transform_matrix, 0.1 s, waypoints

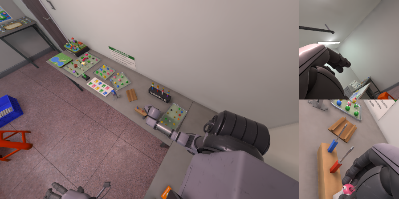R 409 -340 116, -1 7 -100, 81 -58 -5, 16, tips 15 32 124, 22 62 125, 5 64 125, -12 43 56, -28 40 51. L 443 257 384, 75 26 -61, -59 -17 -79, 96, tips 15 12 123, 26 -105 124, 5 -106 125, -16 -106 122, -40 -102 103. Base. Camera 197 -56 983, 28 -42 -87, -83 -55 0
right matrix: 0.583 0.812 -0.013 0.409 0.811 -0.581 0.067 -0.340 0.047 -0.050 -0.998 0.116; gripper: 0.016; thumb: 0.015 0.032 0.124; index: 0.022 0.062 0.125; middle: 0.005 0.064 0.125; ring: -0.012 0.043 0.056; little: -0.028 0.040 0.051
left matrix: 0.308 -0.587 0.749 0.443 -0.951 -0.165 0.262 0.257 -0.030 -0.793 -0.609 0.384; gripper: 0.096; thumb: 0.015 0.012 0.123; index: 0.026 -0.105 0.124; middle: 0.005 -0.106 0.125; ring: -0.016 -0.106 0.122; little: -0.040 -0.102 0.103
base: 0.000 0.000 0.000

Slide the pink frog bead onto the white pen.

right matrix: 0.583 0.812 -0.013 0.409 0.811 -0.581 0.068 -0.340 0.048 -0.050 -0.998 0.112; gripper: 0.001; thumb: 0.015 0.039 0.122; index: 0.022 0.059 0.124; middle: 0.005 0.059 0.123; ring: -0.012 0.042 0.056; little: -0.027 0.039 0.051
left matrix: 0.308 -0.592 0.744 0.443 -0.951 -0.169 0.259 0.257 -0.028 -0.788 -0.615 0.384
base: 0.000 0.000 -0.001
